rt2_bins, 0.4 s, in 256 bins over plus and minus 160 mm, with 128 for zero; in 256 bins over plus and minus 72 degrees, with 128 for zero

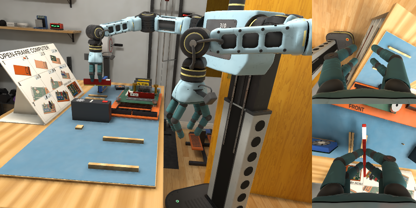R 570 -315 120, 1 0 -100, 20 98 0, 0, tips 19 -7 130, 19 9 131, -19 9 130, -19 -7 130. L 402 320 142, 0 -1 -100, 100 4 0, 31, tips 19 24 131, 19 -23 131, -19 -24 131, -19 24 131. Base. Camera 666 766 396, -34 -87 -35, -94 34 6

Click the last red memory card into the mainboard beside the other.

0 101 145 130 128 128 178 255 128 128 128 128 128 128 128 128 128 128 128 128 128 128 128 128 128 128 184 128 128 128 128 128 128 128 128 128 128 128 128 128 128 128
